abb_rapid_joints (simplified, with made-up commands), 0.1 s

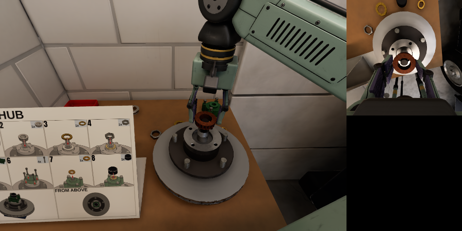R joints 76 115 -55 113 128 -108 64, 562 -58 225, 0 0 -100, -22 -98 0, 55. Torso joints 600. Base. Camera 241 5 489, 76 5 -65, 7 -100 0
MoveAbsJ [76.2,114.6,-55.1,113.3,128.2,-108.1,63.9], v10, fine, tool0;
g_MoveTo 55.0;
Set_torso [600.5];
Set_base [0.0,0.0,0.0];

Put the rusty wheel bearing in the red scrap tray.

MoveAbsJ [74.7,116.6,-54.0,109.3,129.5,-110.3,63.6], v200, fine, tool0;
g_MoveTo 41.8;
Set_base [-0.1,0.0,0.0];
